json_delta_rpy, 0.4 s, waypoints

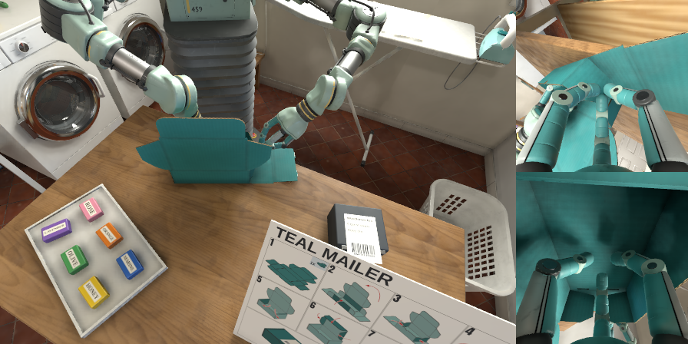R 556 -49 852, 2 22 -98, -82 56 11, 28, tips 0 -22 146, 19 11 146, -19 11 146. L 547 118 875, 1 -67 -74, 16 74 -66, 6, tips 0 11 147, 9 -6 146, -9 -5 147. Base. Camera 1059 -15 1466, -57 13 -81, 16 99 5

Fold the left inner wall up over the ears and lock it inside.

{"right": {"position": {"x": -2.0, "y": -1.9, "z": -23.8}, "rotation": {"roll": 0.0, "pitch": 0.1, "yaw": -1.0}, "thumb": {"thumb_x": 0.0, "thumb_y": 0.5, "thumb_z": 0.0}, "index": {"index_x": 0.2, "index_y": 0.3, "index_z": 0.1}, "middle": {"middle_x": 0.5, "middle_y": -0.3, "middle_z": 0.6}}, "left": {"position": {"x": 3.2, "y": -7.9, "z": 0.7}, "rotation": {"roll": 0.3, "pitch": 0.4, "yaw": -1.1}, "thumb": {"thumb_x": 0.0, "thumb_y": -0.2, "thumb_z": -0.1}, "index": {"index_x": -0.5, "index_y": 0.5, "index_z": 0.6}, "middle": {"middle_x": 0.2, "middle_y": -0.5, "middle_z": -0.1}}}
